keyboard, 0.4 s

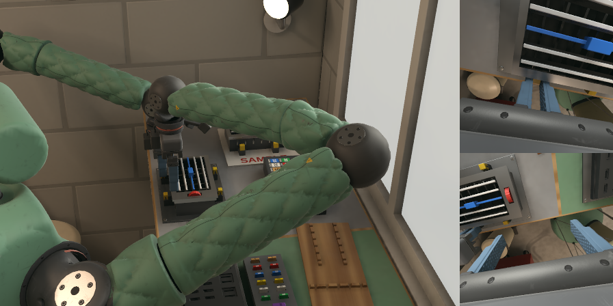R -132 955 1416, 0 100 0, 16 0 -99, 110. L -175 1079 1610, 0 100 1, 16 1 -99, 13. Base. Camera 1127, 0 54 84, 100 -1 0

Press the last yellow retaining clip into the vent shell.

R> d1 f1 w1 L> d1 r10 w1 x13
